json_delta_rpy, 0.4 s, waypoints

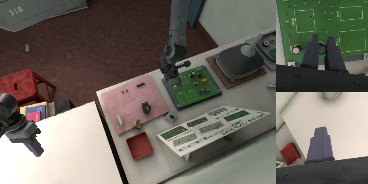R 359 -274 274, 59 -6 -80, -56 -75 -36, 0. L 359 435 79, 22 41 -89, 88 -47 1, 16. Base. Camera 644 -26 970, -37 24 -90, 56 83 0

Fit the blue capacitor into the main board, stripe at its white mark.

{"right": {"position": {"x": -0.3, "y": -0.2, "z": -0.1}, "rotation": {"roll": 0.0, "pitch": 0.1, "yaw": 0.0}}, "left": {"position": {"x": -0.4, "y": 0.0, "z": -11.6}, "rotation": {"roll": -0.1, "pitch": 0.1, "yaw": -0.2}, "grip": 0.00}, "base": {"forward": 0.0, "left": -0.2, "turn_left": 0.0}}
